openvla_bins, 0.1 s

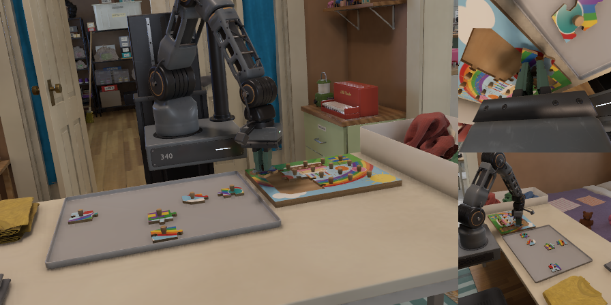R 88 30 1214, 9 96 26, -93 -1 35, 11. Base. Camera 424, -9 -96 -26

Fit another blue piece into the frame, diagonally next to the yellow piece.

144 127 127 129 149 134 0 128 128 128
